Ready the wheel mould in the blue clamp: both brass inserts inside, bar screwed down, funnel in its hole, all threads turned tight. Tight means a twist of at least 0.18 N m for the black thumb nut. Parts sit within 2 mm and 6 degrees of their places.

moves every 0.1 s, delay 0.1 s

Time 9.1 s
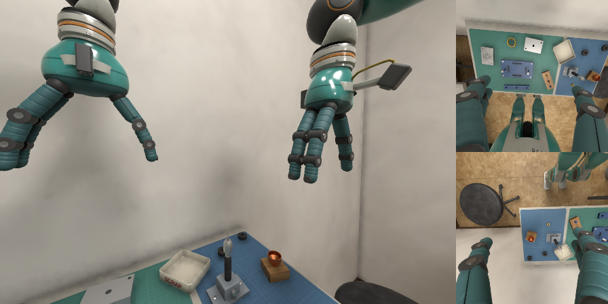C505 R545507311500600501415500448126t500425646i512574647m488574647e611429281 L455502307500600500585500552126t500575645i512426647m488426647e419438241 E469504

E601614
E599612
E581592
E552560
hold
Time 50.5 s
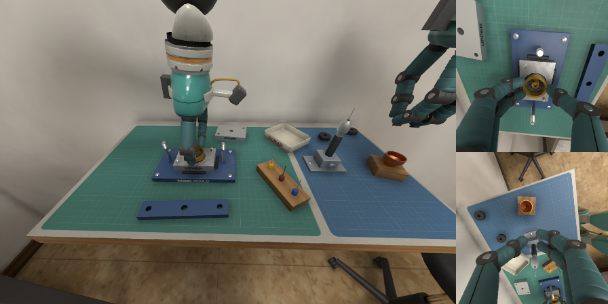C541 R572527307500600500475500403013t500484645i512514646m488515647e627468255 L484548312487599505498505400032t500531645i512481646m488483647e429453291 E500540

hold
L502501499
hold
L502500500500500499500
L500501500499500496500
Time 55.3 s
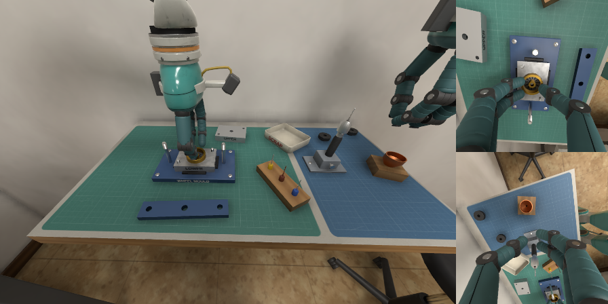C541 R572527307500600500475500403013t500484645i512514646m488515647e627468255 L485546311500600501499501400021t500519645i512481647m488481647e422453289 E500540

Lt500497499i500503499m500503499
L500502500t500502501i500500501m500501500
L500504500t500498500i500502500
L500505500t500495498i500504499m500504499
L500506499t500501501i500499500m500500501
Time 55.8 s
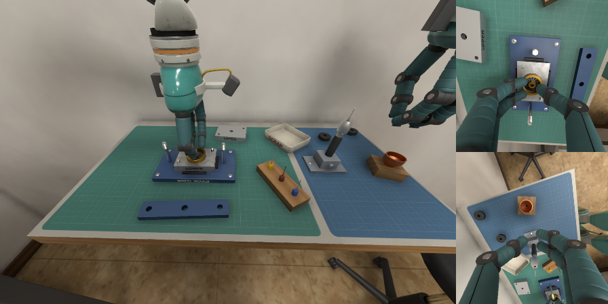C541 R572527307500600500475500403013t500484645i512514646m488515647e627468255 L485547311500600501499501400013t500515645i512485646m488485646e422454289 E500540

L500508498i500499501
L499509498m500498502
L499510497i500497502m500497502
L499510497t500505501i500496502
L499510497i500495502
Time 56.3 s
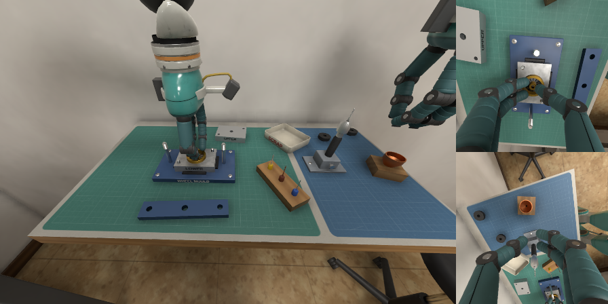C540 R572527307500600500475500403013t500484645i512514646m488515647e627468255 L485548311500600502499502400009t500514645i512487645m488487645e422455290 E500540

L499511497t500506502m500495503
Li500493503
Lt500506502m500493503
Li500492504m500493504
Lt500507503i500491504m500492504
Lt500508503
Li500490504m500491505
Lt500513502i500485504m500486504
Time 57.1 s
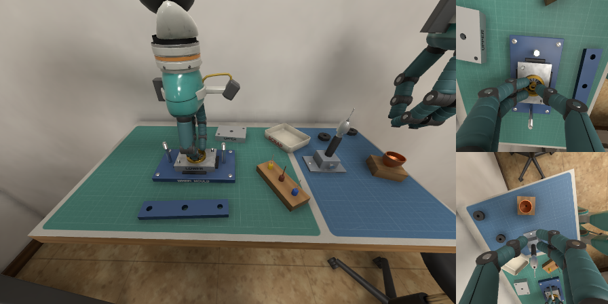C540 R572527307500600500475500403013t500484645i512514646m488515647e627468256 L485548311500600503499503400010t500514645i512488645m488487645e422455290 E500540

L499507497t500524502i500474503m500475504
L499503496t500536500i500462501m500463502
L499500497t500546498i500454497m500454498
L500492500t500521498i500483498m500479497
L500489500t500501500i500500499m500499498
L501491500t500491501i500510501m500509500
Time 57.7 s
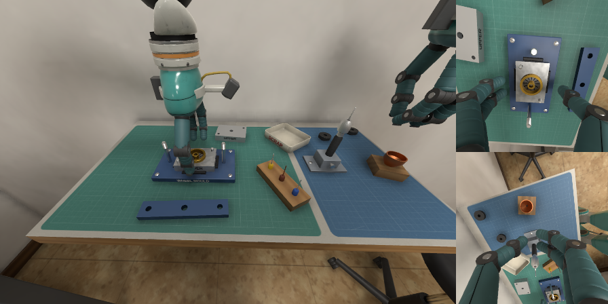C541 R572527307500600501475500403013t500484645i512514646m488515647e627468255 L485546310500600502499502400090t500554644i512447646m488447646e421453289 E500540

L505490507499501500500t500492502i500508501m500508501
L510488516500502500500
L518488527500504500500t500498500m500503500
L525489537499505500500
L529496541499506500500m500501500
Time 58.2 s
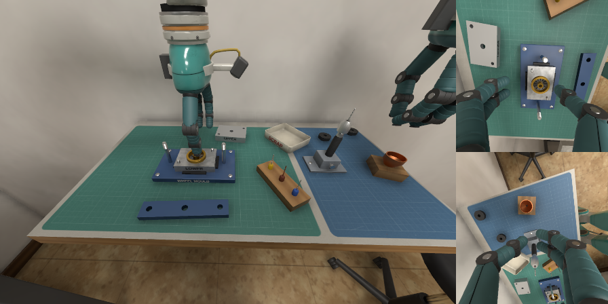C541 R572527307500600500475500403013t500484645i512514646m488515647e627468255 L491540319500600501494501400071t500545646i512456647m488457647e430453291 E500540

L529503542500507500500
L524507537500506500500
L518509529501503500500
L512511518501501500500
L506511509
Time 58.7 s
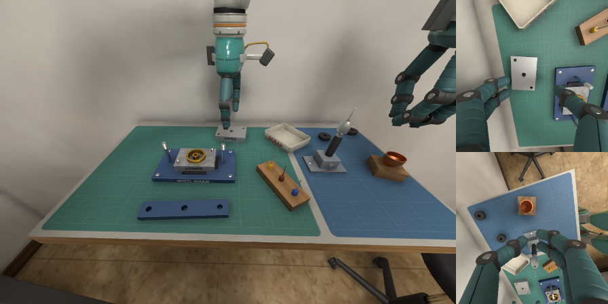C541 R572527307500600500475500403013t500484645i512514646m488515647e627468255 L504542338500600500485500401070t500544645i512457647m488457647e449463292 E500540

L502507503
L500503501
hold
hold
hold
L499509502
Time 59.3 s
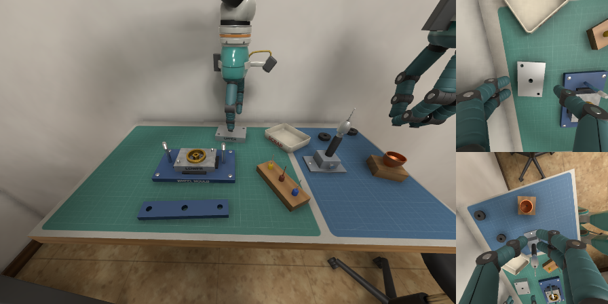C541 R572527307500600500475500403013t500484645i512514646m488515647e627468255 L505544339500600500485500401070t500544645i512457647m488457647e451464292 E500540

L498518503
L498522502
L499520502
L500517501
L500512500
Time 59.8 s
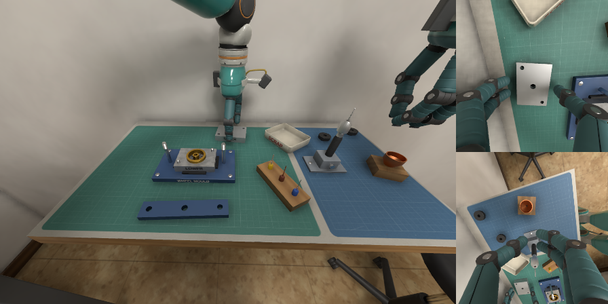C541 R572527307500600500475500403013t500484645i512514646m488515647e627468255 L504553340500600500485500401070t500544645i512457647m488457647e453470291 E500540

L499507500
L500502500
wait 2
Lt500496500i500504500m500504500
Lt500495500i500505500m500505500
Lt500495500m500505500
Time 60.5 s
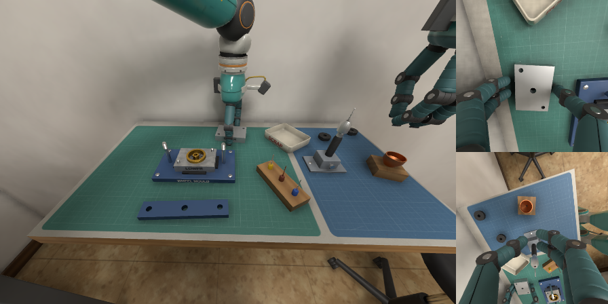C541 R572527307500600500475500403013t500484645i512514646m488515647e627468255 L504556340500600500485500401065t500541645i512459647m488459647e454472291 E500540

Lt500495500i500505500m500505500
Lt500495500i500505500m500505500
Lt500495500i500505500m500505500
Lt500501500i500505500m500505500
Lt500502500i500505500m500505500
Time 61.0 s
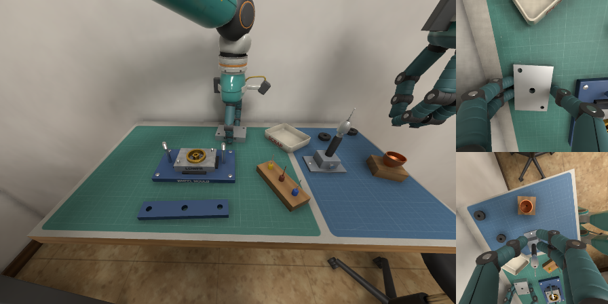C541 R572527307500600500475500403013t500484645i512514646m488515647e627468255 L504556340500600500485500401054t500536645i512465647m488465647e454472291 E500540

Lt500495499i500504499m500504499
Lt500480496i500512498m500511498
Lt500468491i500520495m500520495
Lt500466488i500523493m500524493
Lt500466488i500526493m500526493
hold
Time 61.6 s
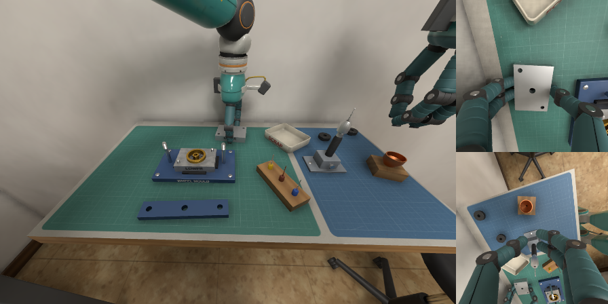C541 R572527307500600500475500403013t500484645i512514646m488515647e627468255 L504556340500600500485500401050t500534645i512467647m488467646e454472291 E500540

hold
L500498500
L500497500
L500494500
L499490499
L497484496
L494478491500499500500
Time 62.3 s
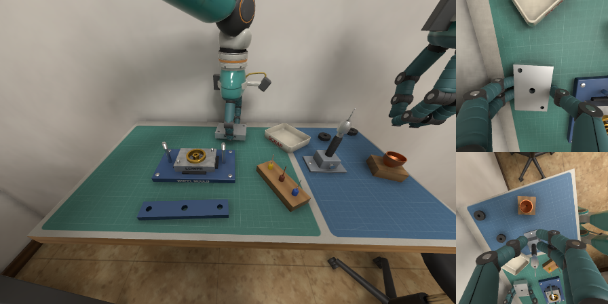C541 R572527307500600500475500403013t500484645i512514646m488515647e627468255 L504553340500600500485500401050t500534645i512467647m488467647e453471291 E500540

L489469483500498500500e472469504
L485462476500497500500e465462501
L480463469499495500500e461463498
Re500496501 L477471464499495500500e460469494
L475492460499495500500e462482493
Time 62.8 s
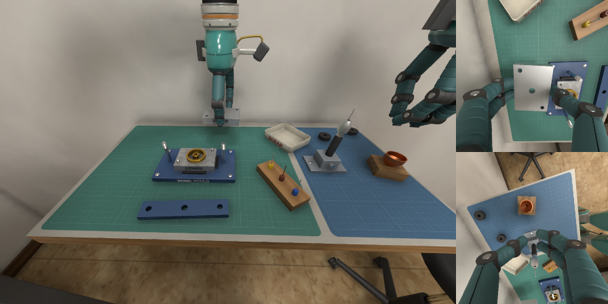C541 R572527307500600500475500403013t500484645i512514646m488515647e627467256 L496535328500600501491501400050t500534645i512467647m488467647e432451291 E500540

L475510461500495500500e468493492
L480521468499497500500e477502495
L486522477499498500500
L492520487499499500500
L497513496
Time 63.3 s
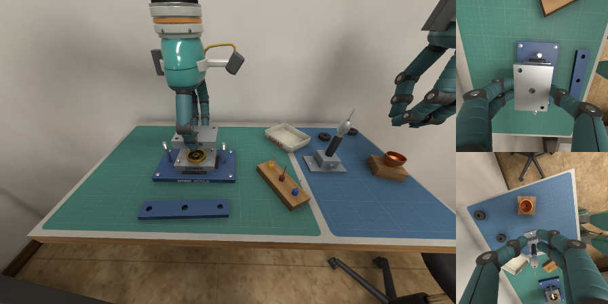C541 R572527307500600500475500403013t500484645i512514646m488515647e627467255 L485542311500600500497500400050t500534645i512467647m488467647e421451289 E500540

L499507499
hold
L501500500
hold
hold
